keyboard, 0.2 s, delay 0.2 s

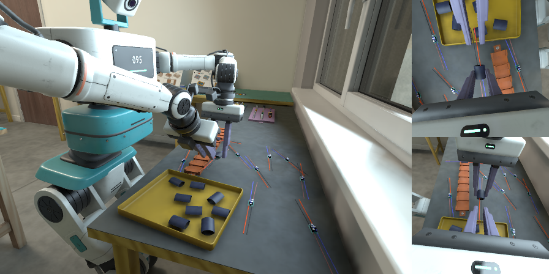R 15 272 606, 31 72 62, 90 0 -44, 17. L 54 307 692, -4 100 -9, -92 0 38, 30. Base. Camera 378, 1 34 94, 100 -3 0

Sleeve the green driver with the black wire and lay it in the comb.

R> a26 f1 w43 i1 q6 z5 L> d6 w59 i1 q13 x3
